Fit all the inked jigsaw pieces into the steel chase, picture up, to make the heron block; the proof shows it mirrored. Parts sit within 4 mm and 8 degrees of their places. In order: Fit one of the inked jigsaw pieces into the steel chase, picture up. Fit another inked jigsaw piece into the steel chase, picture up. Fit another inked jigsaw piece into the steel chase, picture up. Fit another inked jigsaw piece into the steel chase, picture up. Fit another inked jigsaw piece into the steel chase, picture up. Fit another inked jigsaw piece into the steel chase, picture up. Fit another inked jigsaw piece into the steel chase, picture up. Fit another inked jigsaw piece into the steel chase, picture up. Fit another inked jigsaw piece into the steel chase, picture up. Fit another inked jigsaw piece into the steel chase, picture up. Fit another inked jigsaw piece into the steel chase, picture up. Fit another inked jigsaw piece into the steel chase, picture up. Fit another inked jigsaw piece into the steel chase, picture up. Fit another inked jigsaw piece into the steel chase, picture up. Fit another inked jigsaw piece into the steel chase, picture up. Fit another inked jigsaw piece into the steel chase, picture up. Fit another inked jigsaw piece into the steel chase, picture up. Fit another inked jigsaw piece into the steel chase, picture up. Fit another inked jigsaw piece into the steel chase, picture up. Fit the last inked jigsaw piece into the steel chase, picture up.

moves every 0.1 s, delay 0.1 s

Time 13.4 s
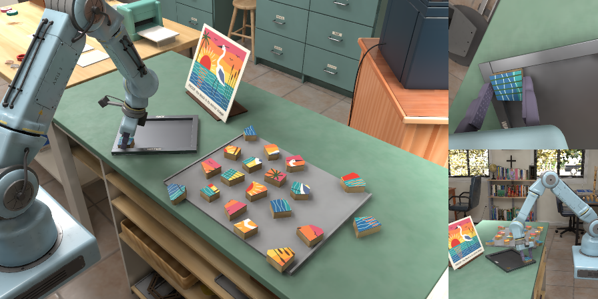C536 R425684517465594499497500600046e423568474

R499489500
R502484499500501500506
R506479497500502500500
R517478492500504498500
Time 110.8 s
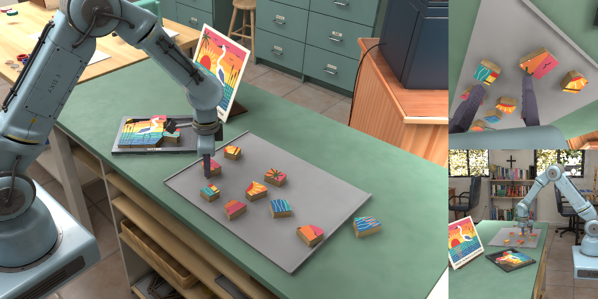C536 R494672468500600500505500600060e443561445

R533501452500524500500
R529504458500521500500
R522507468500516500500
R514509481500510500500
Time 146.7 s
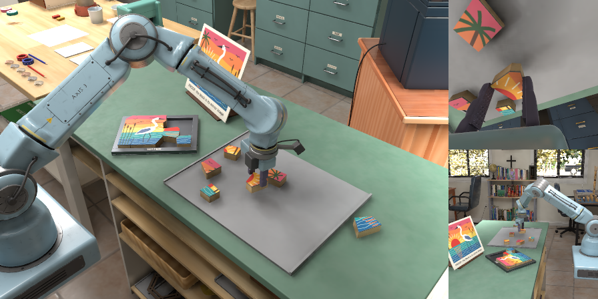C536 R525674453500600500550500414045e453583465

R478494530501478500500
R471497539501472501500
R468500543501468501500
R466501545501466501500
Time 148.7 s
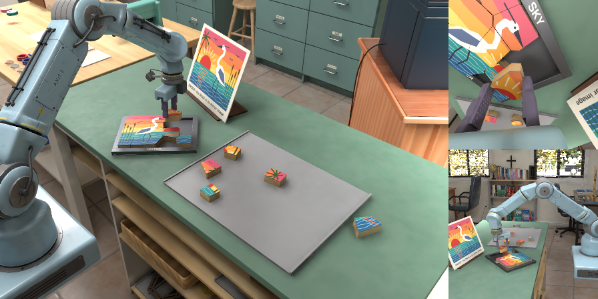C536 R459674540496599490533511594045e419581488

R499505501
hold
hold
hold
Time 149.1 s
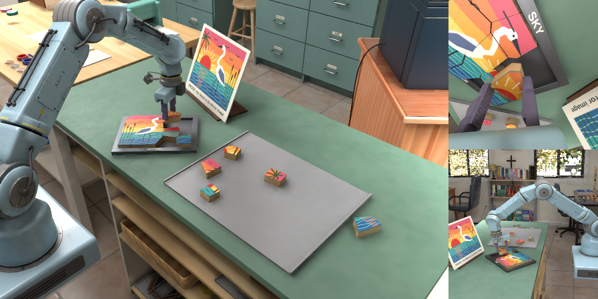C536 R459676541496599490531511595045e419581489

R499495499507500500500
R499491498514500501500e507478478
R499494497516500501500e512479475
R499502498515500501500e512485480
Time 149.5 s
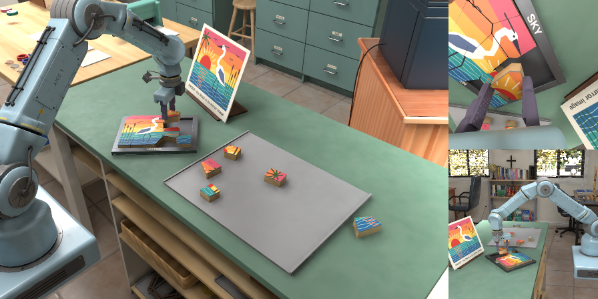C536 R458673540496600504531498595045e422575482

R499503499509500501500
hold
R500500501501500500500
hold
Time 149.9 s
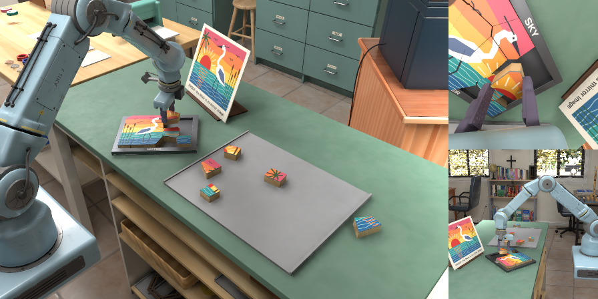C536 R458674540494599515531488594045e424573479

hold
R501501501492499500500
R501503501485499499500
R501504503482499499500
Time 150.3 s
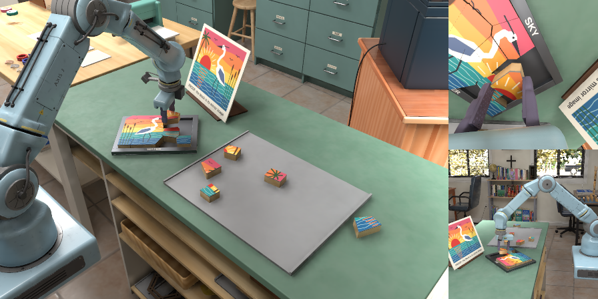C536 R458674540495600508530494595045e422576483

R501503502483499499500
R501502501489500499500
hold
hold
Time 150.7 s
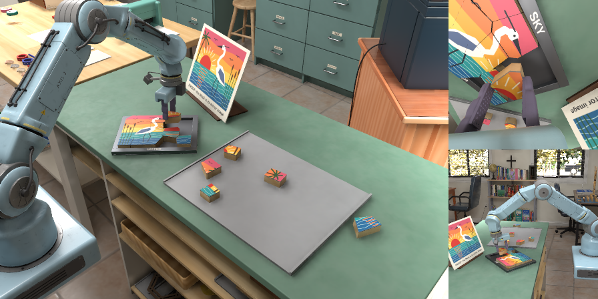C536 R459676540496599488530513595045e420582489

hold
R500503500
R500506500501500501500
R500510500
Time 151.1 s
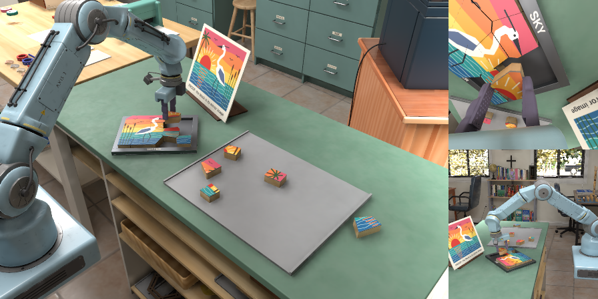C536 R459677540496599488530513595045e421583489

R500512500
R498514499
R497514498
R497510497
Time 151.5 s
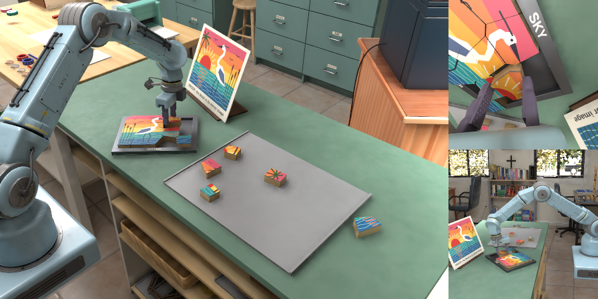C536 R458682540496599489530512595045e421585491

R497505498
R498501499
hold
hold
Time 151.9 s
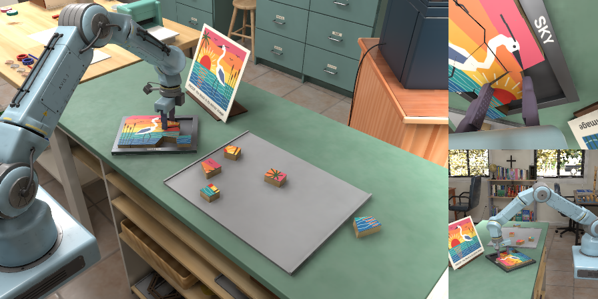C536 R457684539496599489530512595045e421585491

R500500500500500500510
R500500500500500500505
hold
hold
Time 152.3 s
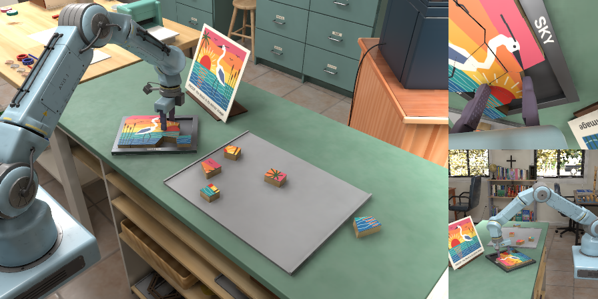C536 R457684539496599489530512595051e421585491

hold
R500498500
R500495500
R500491500
R500487500500500500494
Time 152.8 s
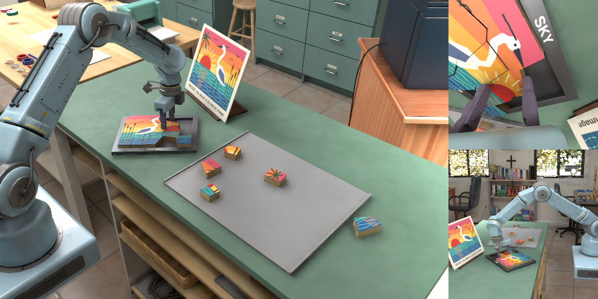C536 R457682539496599489530512595051e421584490

R502484496500503500500
R504483491500507500500
R509484479501515499500
R514487466501523499500
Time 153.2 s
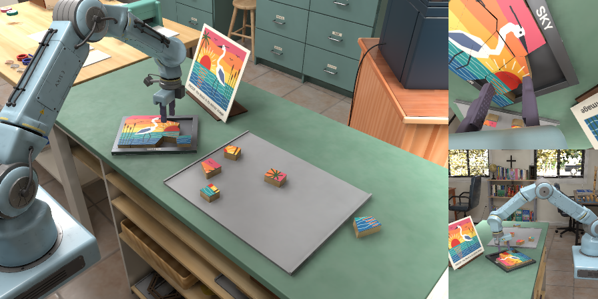C536 R459675535495599490541511591044e420578486

R518490456502530499500
R521494450502534499500
R522497448501536499500
R522499449501536499500
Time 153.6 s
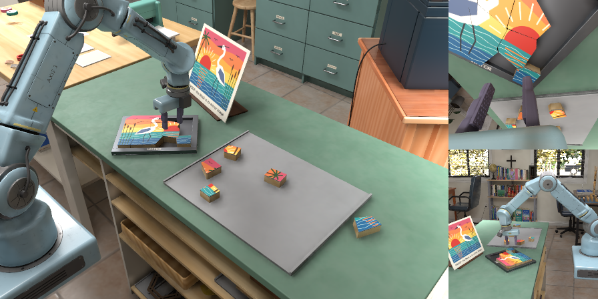C536 R470672511493600496584508554045e421569477

R522500449501536498500
R522500447500536498500
R522500448500536498500
R522501448500535498500
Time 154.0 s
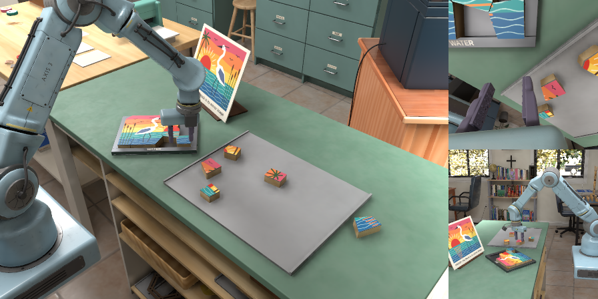C536 R480672488495600500600505502045e424565470

R521500449500535498500
R521500449500536498500
R522500448499536498500
R522501449499534499500
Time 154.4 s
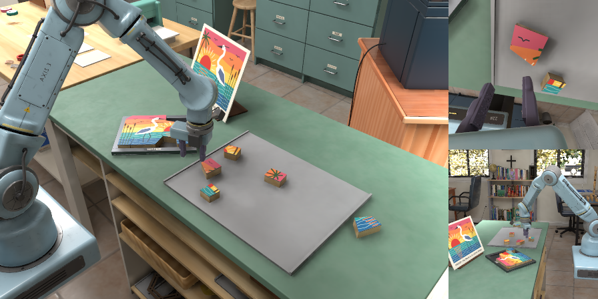C536 R489672465499600501586502449045e429564465

R519503455499531499500
R516505462498527499500
R510508476499517499500
R506510487500509499500
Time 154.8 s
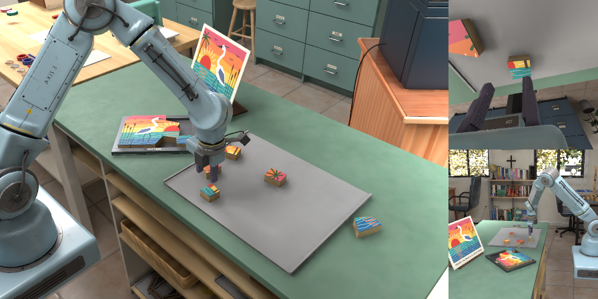C536 R495674452500600500565500424045e436567464

R502509495
R501507499499501500500
R500503500
hold
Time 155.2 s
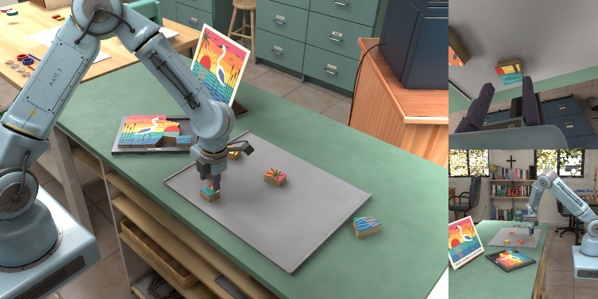C536 R496677450500600499562499422045e438569464

hold
R500506500500499500500
R500512500
R500512500
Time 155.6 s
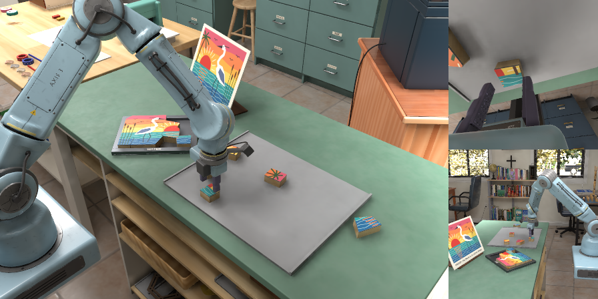C536 R496680450500600499563499422045e439570465

R499509501
R499506501501500500500
R500505501
R500503500
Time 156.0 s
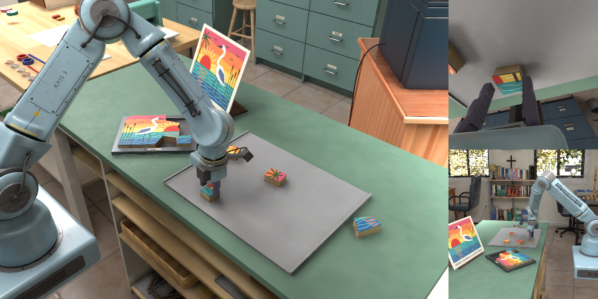C536 R496683450500600500563500422045e441572465

R499501501500500500487
hold
R500500500
hold
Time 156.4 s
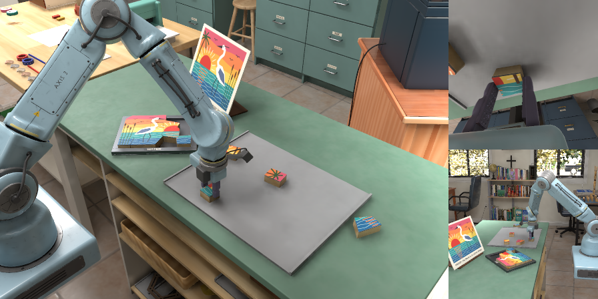C536 R495683451500600500563500422037e441572465

hold
hold
hold
R500500500500500500490
hold
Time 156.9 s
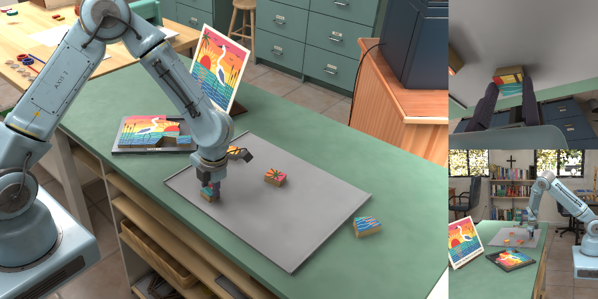C536 R495683451500600500563500422036e441572465

hold
hold
R500496500
R500490500
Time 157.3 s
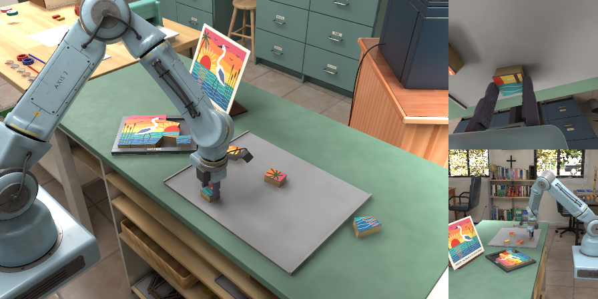C536 R495682451500600500563500422036e441572465

R500483500
R500479500
R499481504500498501500
R498486510500496501500
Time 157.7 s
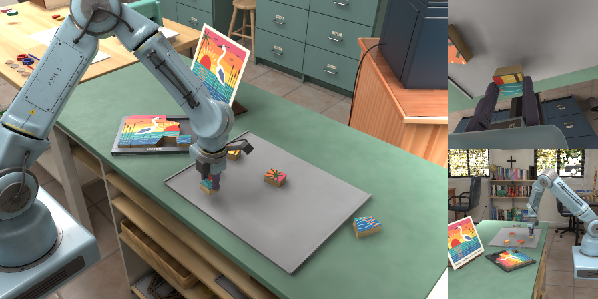C536 R495674451500600500564500423036e436568464

R494492524500492501500
R490495538501487501500
R488497549502482501500
R486499555502480502500
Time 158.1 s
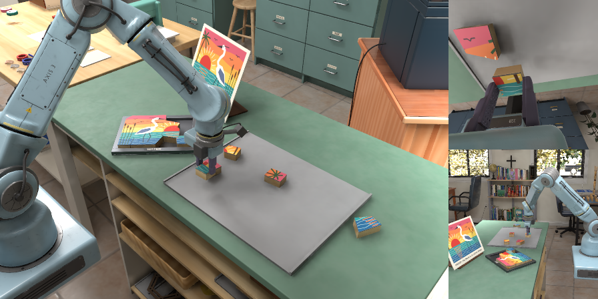C536 R491672467498600501577502436036e431566467

R485500557502480503500
R486500558502479503500
R486500557501479502500e493508513
R485500557501479502500e494509514
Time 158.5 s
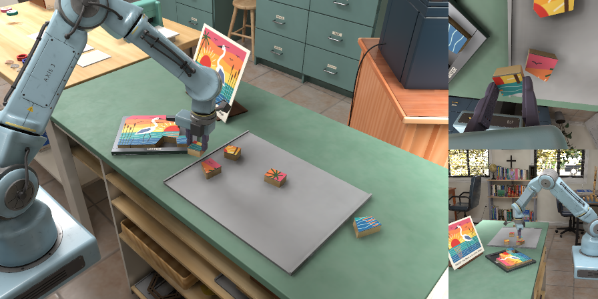C536 R484672495493600502594507467036e426569474

R486499557501480503500
R486500557501480503500
R488503550501482502500
R489504542501485502500
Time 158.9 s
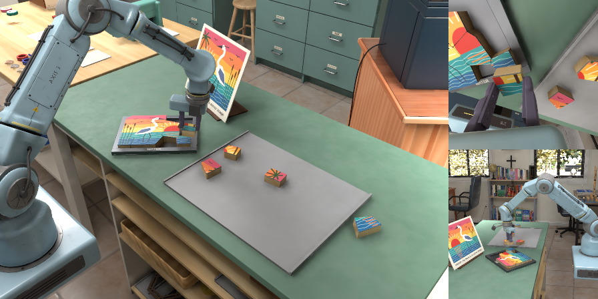C536 R478672518489599500599511496036e425576482

R493506528500490501500
R496507515500494501500
R498507506
R500505501
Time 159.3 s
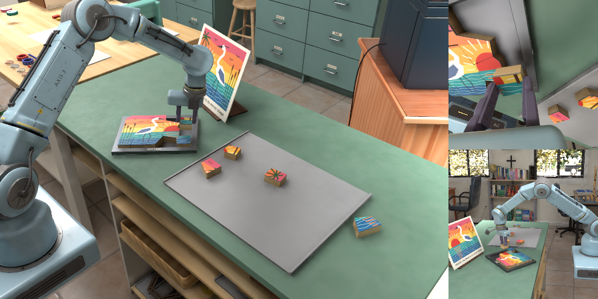C536 R476675524487599499599513504036e425580485

hold
hold
hold
R501503500500500499500
R501507501
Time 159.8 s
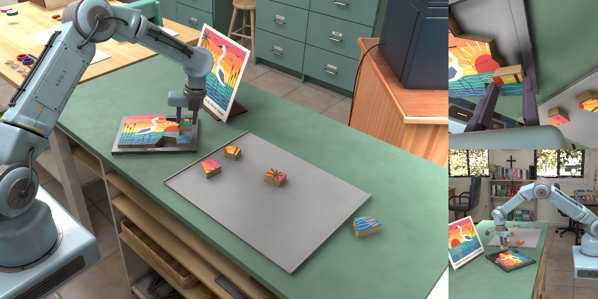C536 R476676524488599500599512504036e425581486

R500510501
R500511500
R498508499
R496504498
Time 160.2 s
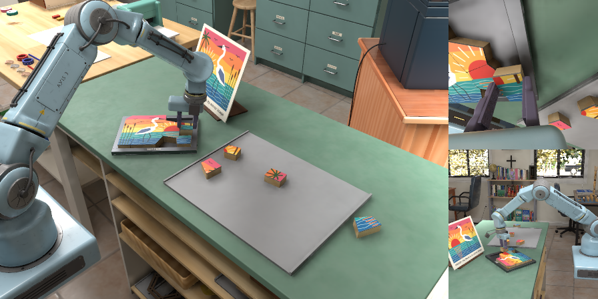C536 R476680524488599499599512503036e426583487

R497503499
R499504500
R500507500
R500507500
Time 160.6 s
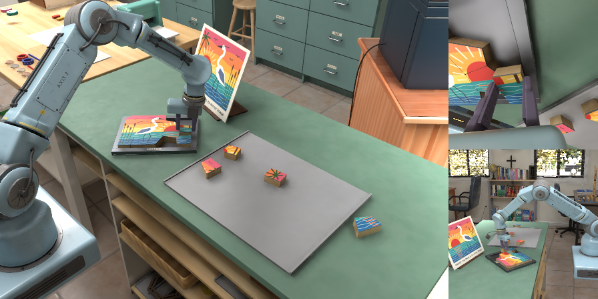C536 R475682524488599499599512504036e426583487

R500506500
R501503500
hold
hold
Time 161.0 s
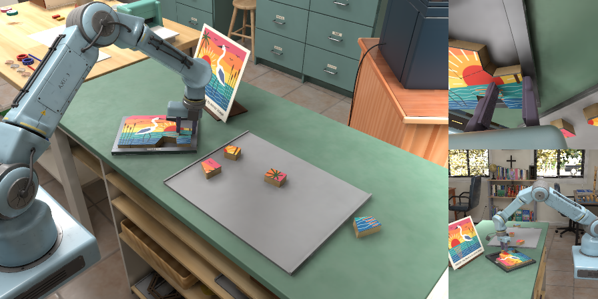C536 R475684524488599499599512504036e426584488

R500501500501501500510
R500501500501501500505
R501500499500500500500
R500500500
R500500500
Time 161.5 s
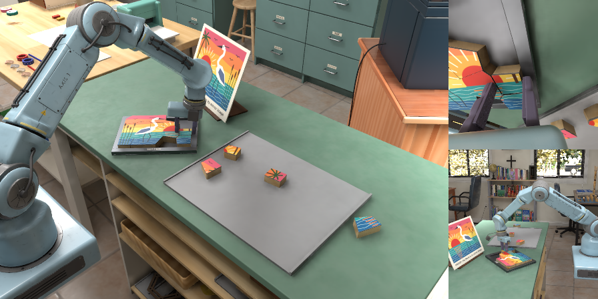C536 R475684524488599500599512503041e426584488

R500498500
R501495500
R501491500
R501487500500500499511
